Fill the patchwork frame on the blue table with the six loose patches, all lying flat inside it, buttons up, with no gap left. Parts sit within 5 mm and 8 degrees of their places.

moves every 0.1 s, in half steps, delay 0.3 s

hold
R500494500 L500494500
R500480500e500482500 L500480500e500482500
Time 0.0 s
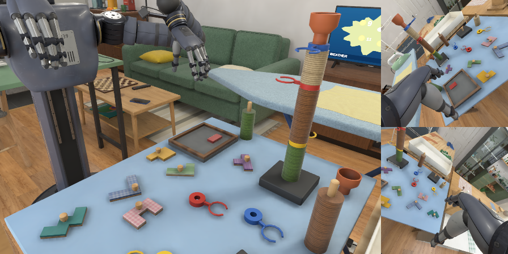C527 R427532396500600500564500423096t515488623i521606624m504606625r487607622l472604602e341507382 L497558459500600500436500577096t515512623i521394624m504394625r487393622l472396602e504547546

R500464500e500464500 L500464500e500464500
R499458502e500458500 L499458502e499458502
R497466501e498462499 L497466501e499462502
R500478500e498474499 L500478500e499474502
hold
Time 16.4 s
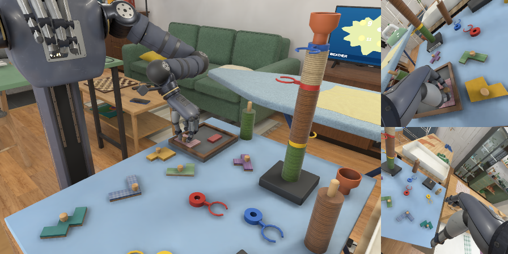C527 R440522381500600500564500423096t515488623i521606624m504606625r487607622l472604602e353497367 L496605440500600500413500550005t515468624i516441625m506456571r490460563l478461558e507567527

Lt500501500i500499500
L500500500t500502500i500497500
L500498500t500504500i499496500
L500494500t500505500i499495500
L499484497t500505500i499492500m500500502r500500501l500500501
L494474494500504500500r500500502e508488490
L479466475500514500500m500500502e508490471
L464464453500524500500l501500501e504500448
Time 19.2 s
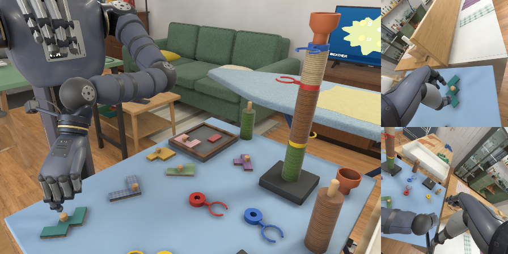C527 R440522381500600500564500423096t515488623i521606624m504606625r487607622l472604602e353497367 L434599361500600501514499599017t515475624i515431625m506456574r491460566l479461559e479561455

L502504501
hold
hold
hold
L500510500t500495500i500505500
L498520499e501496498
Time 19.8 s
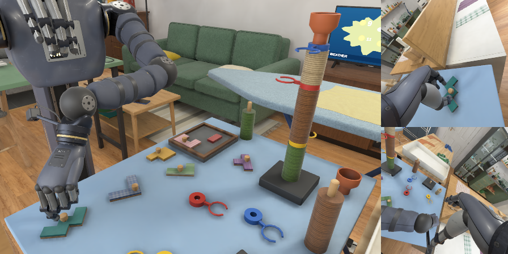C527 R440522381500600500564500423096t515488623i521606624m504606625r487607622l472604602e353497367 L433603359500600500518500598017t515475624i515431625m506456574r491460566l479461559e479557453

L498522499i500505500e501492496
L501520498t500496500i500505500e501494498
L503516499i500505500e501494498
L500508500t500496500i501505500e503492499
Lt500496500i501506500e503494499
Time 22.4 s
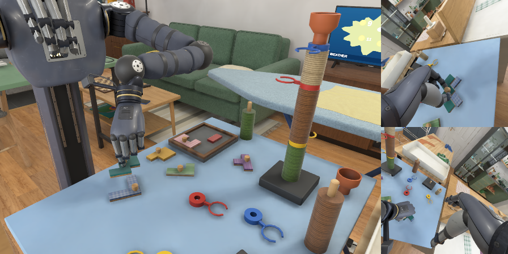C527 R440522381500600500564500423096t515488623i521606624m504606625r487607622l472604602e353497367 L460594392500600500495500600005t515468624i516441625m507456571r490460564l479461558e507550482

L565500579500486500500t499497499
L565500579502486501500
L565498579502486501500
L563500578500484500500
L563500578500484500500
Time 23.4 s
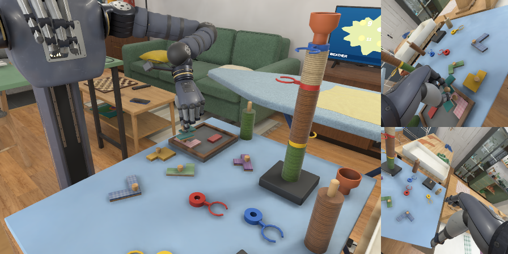C527 R440522381500600500564500423096t515488623i521606624m504606625r487607622l472604602e353497367 L498593439500600500465500594004t514467624i516440626m507456571r490460564l479461558e515541536

L551514561500488500500
L533520539500492500500
L515524518500494500500i499501500
L504524506
L502520501
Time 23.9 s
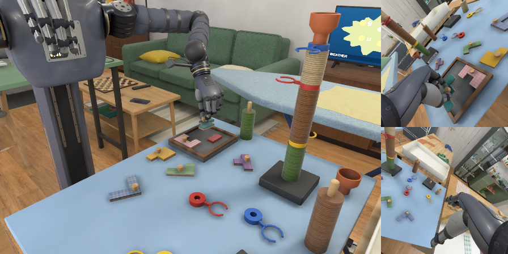C527 R440522381500600500564500423096t515488623i521606624m504606625r487607622l472604602e353497367 L514596458500600500452500588004t515468624i516441625m507456571r490460564l479461558e507532558

L500514500t500497500
L498510499i500502499
L498506499
hold
L500500500
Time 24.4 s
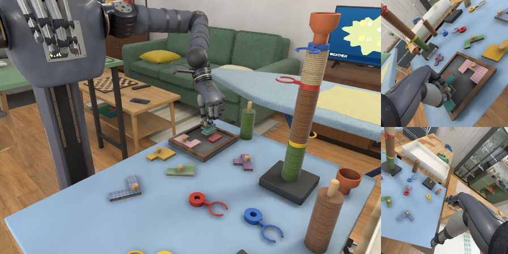C527 R440522381500600500564500423096t515488623i521606624m504606625r487607622l472604602e353497367 L515601459500600500451500587004t515468624i516440626m507456571r490460564l479461558e507532559

L500500500
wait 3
L497502501500498500500
L497504501
L498506499
L500510500
L500516500
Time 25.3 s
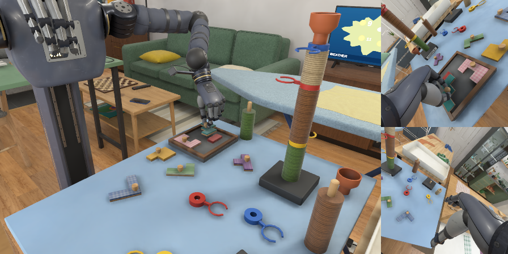C527 R440522381500600500564500423096t515488623i521606624m504606625r487607622l472604602e354497367 L515602459500600500450500587004t515467625i516440625m507456571r490460564l479461558e507533559

L500514500
L500510500
hold
hold
L500502500i500502500
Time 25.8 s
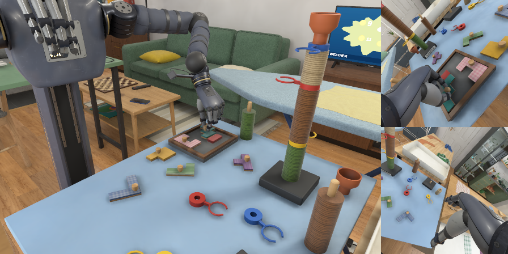C527 R440522381500600500564500423096t515488623i521606624m504606625r487607622l472604602e354497367 L514605459500600500450500587004t515467625i516440625m507456571r490460564l479461558e507534558

L500504500t500499500i500501500
L500502500t500501500i500499500
Lt500502500i500497500
L500498500t500504500i499496500
L500494500t500505500i499495500
L501484498t500507500i499491500m500500501r500500501l500500501
L505476493500504500500i500493500m500500502r500500502
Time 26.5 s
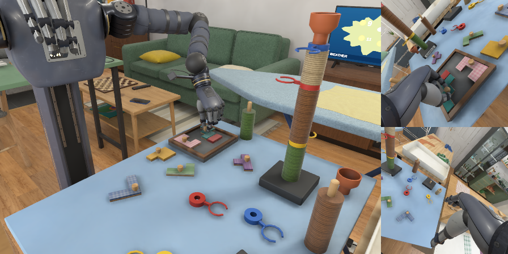C527 R440522381500600500564500423096t515488623i521606624m504606625r487607622l472604602e354497367 L514606459500600500450500587005t515468625i516440625m507456571r490460564l479461558e507534558

L517468476500514500500i500496500l500500502
L531464456500524500500m500500502e516498472
L543470435500532500500
L552482421500536500500
L555494418500536500500
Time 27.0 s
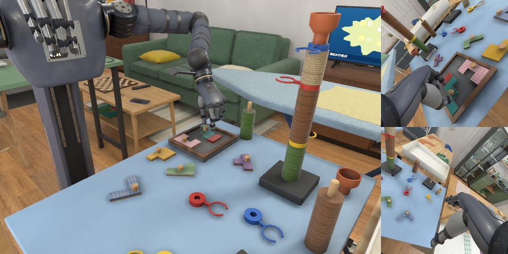C527 R440522381500600500564500423096t515488623i521606624m504606625r487607622l472604602e354497367 L515602458500600500452500588017t515475625i515431625m507456573r490460565l478461558e508534557

L557500418500538500500
L557502418498538499500
L557504418499536497500
L552514427501534498500
L543520439498530499500
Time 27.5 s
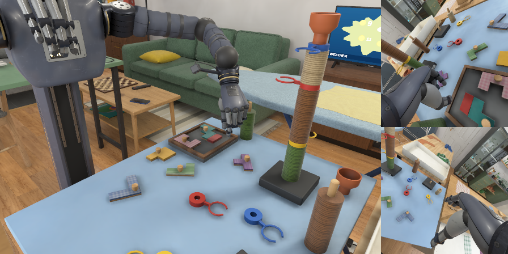C527 R440522381500600500564500423096t515488623i521606624m504606625r487607622l472604602e353497367 L529596439499600501482499598017t515476625i515431625m507456574r490460566l478461560e515538538

L526524463499522497500
L511526487499512497500
L504518499499506497500
L502508501
L500502500500500500500
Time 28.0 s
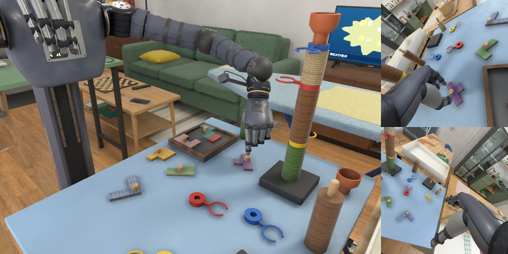C527 R440522381500600500564500423096t515488623i521606624m504606625r487607622l472604602e353497367 L542601418499600500516500599017t515476625i515431625m507456574r490460566l478461560e517545513

hold
hold
hold
L500508500t500493500i500504500
L498518499
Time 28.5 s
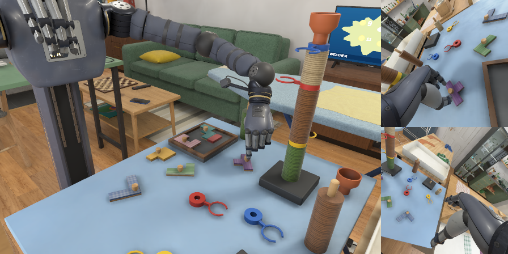C527 R440522381500600500564500423096t515488623i521606624m504606625r487607622l472604602e353497367 L543603418500600500518500598017t515476625i515431625m507456574r490460566l478461560e516546512

L498522499t500494500i500505500
L498520499t500495500i500505500
L498514499t500495500i500505500e501498496
L500508500t500495500i500505500
L502504501t500494499i501505500
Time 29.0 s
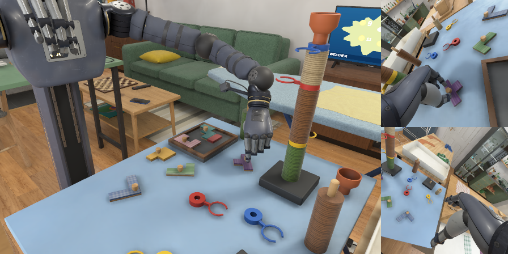C527 R440522381500600500564500423096t515488623i521606624m504606625r487607622l472604602e353497367 L543607418500600500518500598008t515469625i515435625m507456574r490460566l478461560e516548511

Lt500497499i500502499m500500499l501500499
Lt500498499m500500498r500500499
Lr500500498l501500498
Lm500500498
hold
L500498500
L500486500
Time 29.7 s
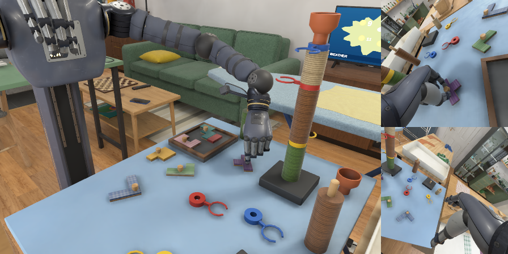C527 R440522381500600500564500423096t515488623i521606624m504606625r487607622l472604602e353497367 L543608418500600500518500598003t515466625i515438625m507456573r490460564l479461558e516548511

L499466502500498500500
L493436508500488500500
L484414515500478500500
L466414535500470500500
L451428553500466500500
L438456567500462500500
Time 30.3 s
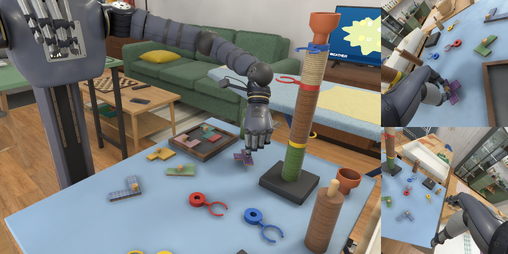C527 R440522381500600500564500423096t515488623i521606624m504606625r487607622l472604602e354497367 L542601418500600500514500599004t515466625i515438625m507456572r490460564l479461558e517544514

L428480576501462503500
L425492579501462503500
L423498579499462502500
L423504579499462502500
L426514577501462503500
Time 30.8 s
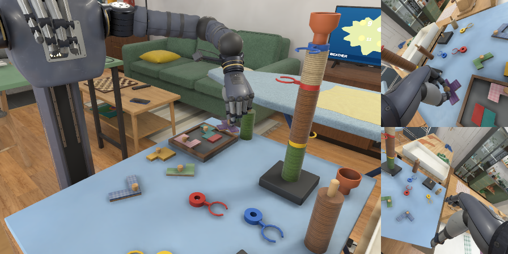C527 R440522381500600500564500423096t515488623i521606624m504606625r487607622l472604602e354497367 L528585434501600500482500598003t515466625i515438625m507456572r490460564l479461558e516535537

L438532565502462501500
L453548549502462501500
L473546527501460503500
L490536509499460502500e510516472
L497522501500454500500e517518457
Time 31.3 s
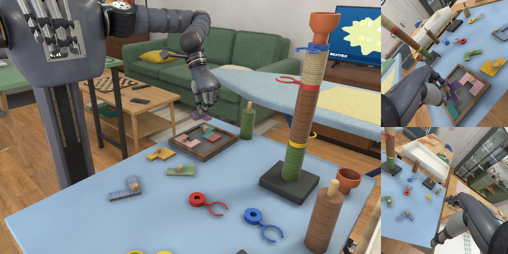C527 R440522381500600500564500423096t515488623i521606624m504606625r487607622l472604602e354497367 L508588455501600500447501585003t515466625i515438625m507456572r490460564l479461558e509532555

L501506498502444501500
L499500497502434501500
L498500499500426500500
L500500500500420500500
L501500498502420501500e513532411
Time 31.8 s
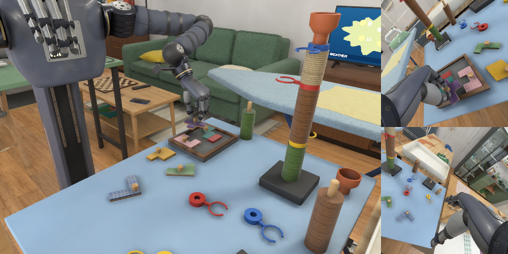C527 R440522381500600500564500423096t515488623i521606624m504606625r487607622l472604602e354497367 L505596458500600500416500554003t515466625i515438625m507456572r490460564l479461558e512537548

L501500498502424501500e509516416
L498500499502430501500e512478424
L498500499502436501500e515444429
L502498501503442499500e511442440
L500504500502454501500e504468459
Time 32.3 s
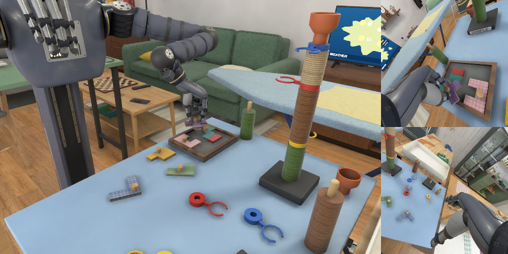C527 R440522381500600500564500423096t515488623i521606624m504606625r487607622l472604602e354497367 L505596458500600499401500484003t515466625i515438625m507456572r490460564l479461558e516545526

L500512500500466500500e501482473
L500518500500480500500e500488481
L500518500e500494489
L500516500e499500496
L500512500
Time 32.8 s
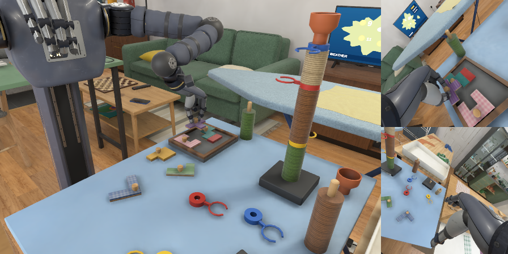C527 R440522381500600500564500423096t515488623i521606624m504606625r487607622l472604602e354497367 L505597458500600500419500442003t515466625i515438625m507456572r490460564l479461558e518534512

L500508500
hold
hold
L495502502500498500500
L492504504
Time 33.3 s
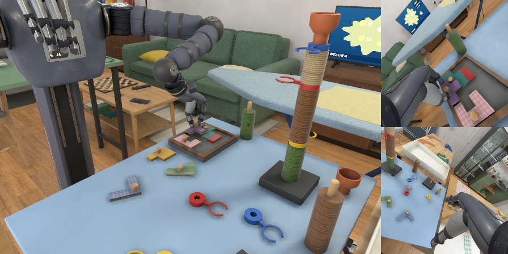C527 R440522381500600500564500423096t515488623i521606624m504606625r487607622l472604602e353497367 L505602458500600500422500437003t515466625i515438625m507456572r490460564l479461558e518534511

L495504502
L499506502
L500510500
L500514500
L500514500
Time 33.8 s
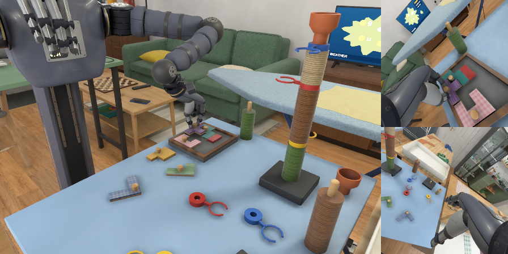C527 R440522381500600500564500423096t515488623i521606624m504606625r487607622l472604602e353497367 L504602459500600500423500437003t515466625i515438625m507456572r490460564l479461558e518534510

L500510500
hold
hold
L500502500t500499500
L500504500i500501500
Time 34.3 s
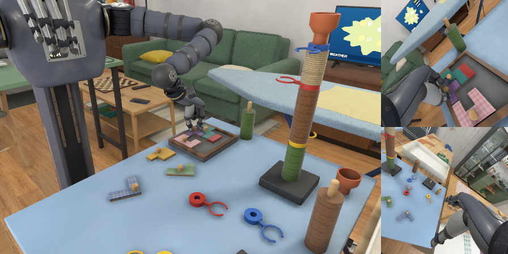C527 R440522381500600500564500423096t515488623i521606624m504606625r487607622l472604602e353497367 L504606459500600500423500437003t515466624i515438625m507456572r490460564l479461558e518536510

L500502500t500501500i500499500
L500500500t500503500i500498500
L500498500t500504500i500496500
L500494500t500505500i500495500
L498486499t500508500i499494500m500500501r500500501l500500501
L496476494500504500500m500500502
L482468479500516500500i500498500r500500502l500500502e502464477
L465464462500526500500e499444451
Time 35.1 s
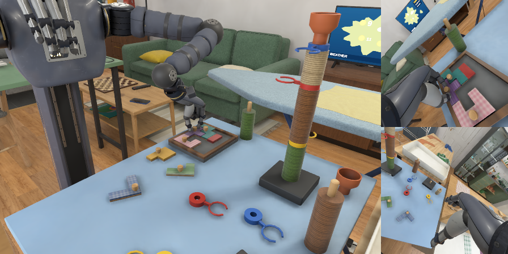C527 R440522381500600500564500423096t515488623i521606624m504606625r487607622l472604602e353497367 L504605459500600500423500437010t515470625i515434625m507456572r490460564l479461558e518536510

Re502500501 L446470442500530500500m499500501e488440421
L434484430500530500500e478456403
L430494424500526500500e469466397
L430500424500520500500e459476396
L436510430500512500500e458492409
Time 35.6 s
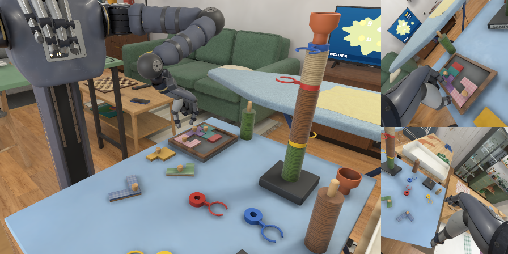C527 R440522381500600500564500423096t515488623i521606624m504606625r487607622l472604602e354497367 L495597448500600500411500453017t515476624i515431625m506456574r490460566l479461560e517526500

L445520440499506502500
L465526462499504502500
L485526484
L497518497
L500508500
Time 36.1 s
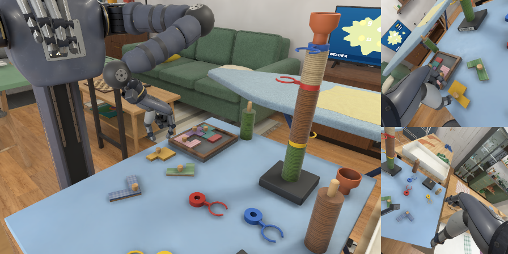C527 R440522381500600500564500423096t515488623i521606624m504606625r487607622l472604602e353497367 L477599430500600500406500466017t515476624i515431625m506456574r490460566l479461560e507522473

L500502500
hold
hold
hold
L501510503t500495500i499504500
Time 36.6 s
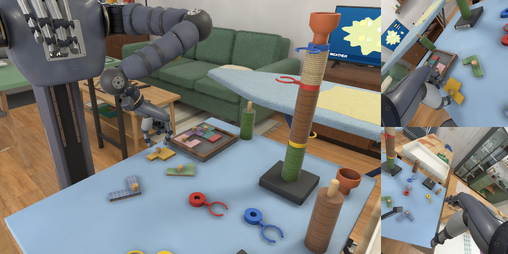C527 R440522381500600500564500423096t515488623i521606624m504606625r487607622l472604602e353497367 L476603428500600500406500467017t515476624i515431625m506456574r490460566l479461560e505525470

L501518504
L501522503t501495500i500505500
L502522501t500495500i500505500
L500516500t500496500i500505500
L498510499t500495500i501505500
Lt500495500i501506500
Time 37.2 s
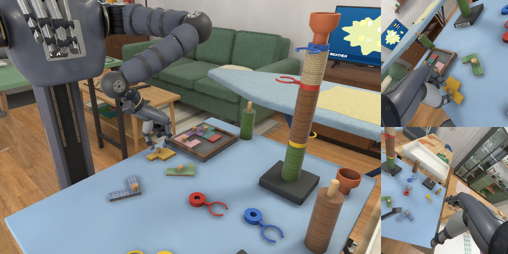C527 R440522381500600500564500423096t515488623i521606624m504606625r487607622l472604602e353497367 L477606429500600500406500466011t515471624i515434625m506456574r490460566l479461560e505527470

L499502502t500499500i500502500
Lt500499499i500503499m500500499r500500499l500500499
Lm500500498r500499498
Lt500498499i500502499l500500498
hold
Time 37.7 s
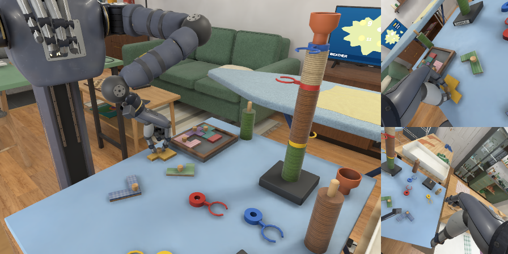C527 R440522381500600500564500423096t515488623i521606624m504606625r487607622l472604602e353497367 L477608429500600500406500466004t515467625i516439626m506456574r490460566l479461560e505529470

L500500500
L500488500
L504470501
L519450500500510500500e512456519
L537438503500522500500
L562446505500530500500
L585462505500536500500
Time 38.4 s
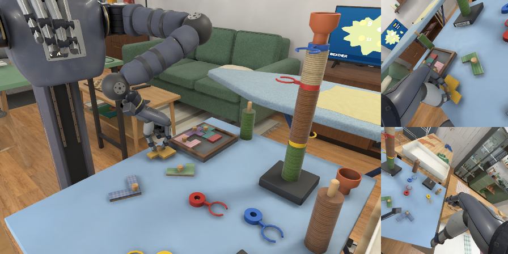C527 R440522381500600500564500423096t515488623i521606624m504606625r487607622l472604602e353497367 L477606429500600500406500467005t515467624i516440625m506456572r490459564l478461558e505527471

L600482506500538500500
L604494507500538500500e529482591
L598502505500538500500e522486587
L583506504500538500500
L556510503498538499500
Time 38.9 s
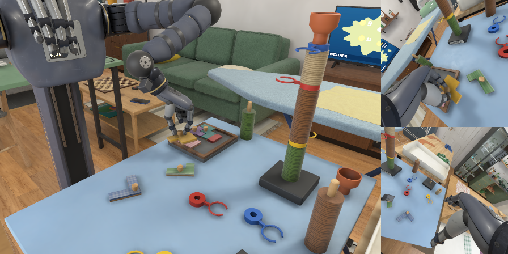C527 R440522381500600500564500423096t515488623i521606624m504606625r487607622l472604602e353497367 L496594430500600500400500495005t515467624i516440625m506456572r490459564l478461558e514515489

L529514502498540499500
L510510501501552498500
L500504500500564500500
L497500501499578502500
L501500503498588499500
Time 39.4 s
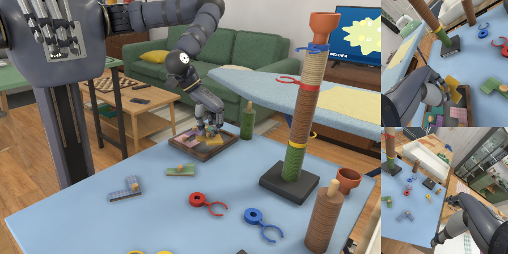C527 R440522381500600500564500423096t515488623i521606624m504606625r487607622l472604602e354497367 L515595431499600500404499528004t515467624i516440625m506456572r490459564l478461558e518515509

L501500503498582499500
L500500500499572502500
L498500499499566502500
L501498498500560500500
L503498499500552500500e501500504
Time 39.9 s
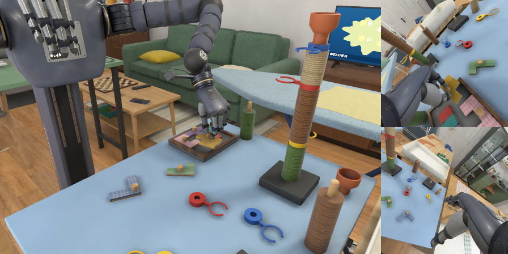C527 R440522381500600500564500423096t515488623i521606624m504606625r487607622l472604602e354497367 L515597432500600501451500587004t515467624i516440625m506456572r490459564l478461558e518516526

L500498500498548499500e503526510
L499502502500552500500e504542508
L500502500500558500500e504558499
Re500500500 L498500499500562500500e504560495
L499500502500570500500
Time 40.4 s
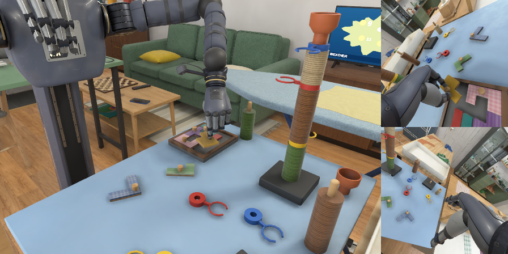C527 R440522381500600500564500423096t515488623i521606624m504606625r487607622l472604602e353497367 L515596431500600500503500600004t515467624i516440625m506456572r490459564l478461558e517516528

L499500502500582500500
L498498499497586501500
L499500497499578502500
L501502498500562500500
L500510500500544500500
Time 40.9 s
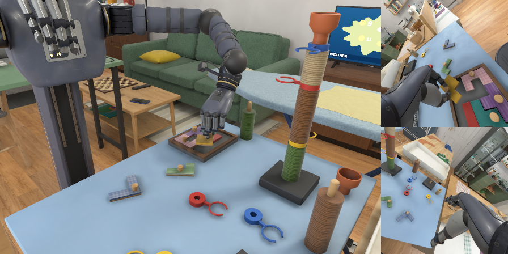C527 R440522381500600500564500423096t515488623i521606624m504606625r487607622l472604602e354497367 L515596432500600501562499578004t515467624i516440625m506456572r490459564l478461558e519529523

L499516502501526498500
L499518502501512498500
L500518500
L500514500
L500508500
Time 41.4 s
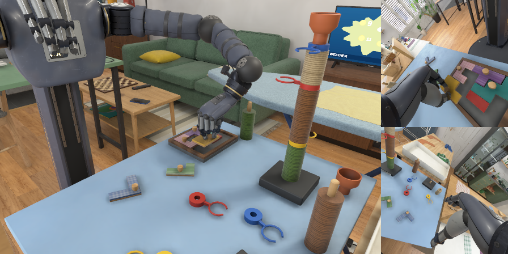C527 R440522381500600500564500423096t515488623i521606624m504606625r487607622l472604602e353497367 L515598431500600500593500537004t515467624i516440625m506456572r490459564l478461558e518533510

L500504500
L500502500
hold
Lt501498500m500501499r500500499
hold
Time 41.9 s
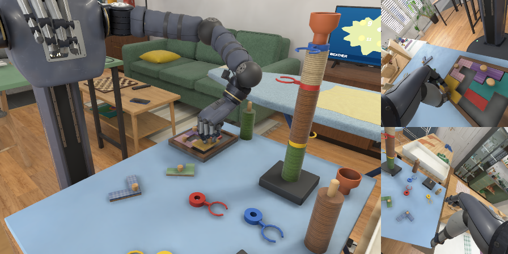C527 R440522381500600500564500423096t515488623i521606624m504606625r487607622l472604602e354497367 L515602431500600500594500535004t515467624i516440625m506456572r490459564l478461558e518535509

hold
L496502499
L495504496
L497504497
L498506499500498500500
